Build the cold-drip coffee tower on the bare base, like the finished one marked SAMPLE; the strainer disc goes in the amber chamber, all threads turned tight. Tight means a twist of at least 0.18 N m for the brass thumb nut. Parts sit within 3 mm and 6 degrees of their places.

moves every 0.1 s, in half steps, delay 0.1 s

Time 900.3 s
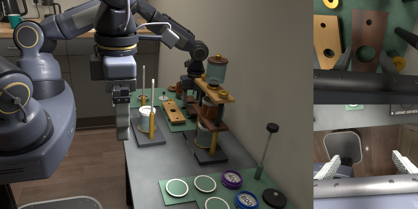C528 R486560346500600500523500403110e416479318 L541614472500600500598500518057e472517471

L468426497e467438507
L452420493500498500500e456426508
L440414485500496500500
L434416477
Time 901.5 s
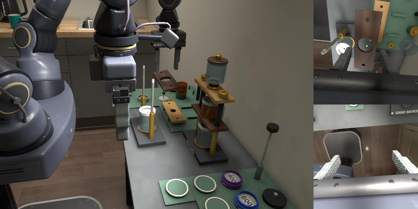C528 R486560346500600500523500403110e416479318 L510568448500600500597500526047e439479465

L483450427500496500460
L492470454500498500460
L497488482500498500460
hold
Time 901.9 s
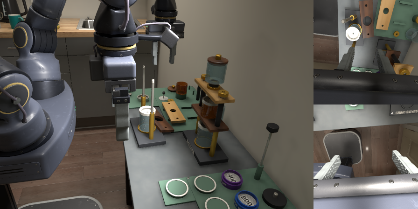C528 R486560346500600500523500403110e416479318 L508561437500600500596500528047e437477461

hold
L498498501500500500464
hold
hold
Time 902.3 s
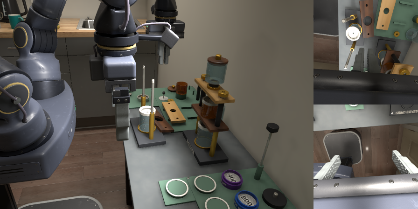C528 R486560346500600500523500403110e416479318 L508561437500600500596500528000e437477461

L495520511498494506540
L494546523497490512540
L491576531497486518540
L491598533497484520540
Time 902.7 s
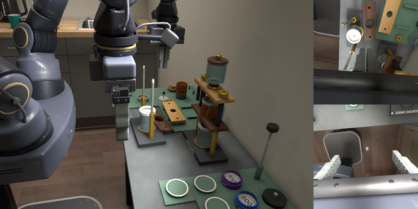C528 R486560346500600500523500403110e416479318 L507572441491600498593509535025e442480461

L491612531497486518540
L492612527498488514530
L495610519499490512500
L494610515498492508500
